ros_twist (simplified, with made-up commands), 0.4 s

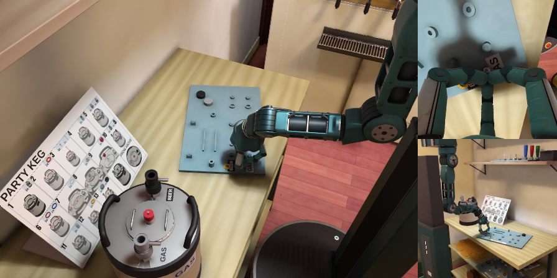R 353 -57 830, 0 0 -100, -69 73 0, 1, tips 0 -9 136, 8 5 136, -8 4 136. Base. Camera 321 665 1705, 14 -67 -73, -98 -20 0

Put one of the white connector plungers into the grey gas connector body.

twist: {linear: {x: 0.035, y: 0.024, z: 0.082}, angular: {x: 0.00, y: 0.00, z: 0.11}}
gripper: {position: 0.000}
thumb: {thumb_x: 0.000, thumb_y: 0.000, thumb_z: 0.000}
index: {index_x: 0.000, index_y: 0.000, index_z: 0.000}
middle: {middle_x: 0.000, middle_y: 0.000, middle_z: 0.000}
cmd_vel: {linear: {x: 0.000, y: 0.000}, angular: {z: 0.000}}
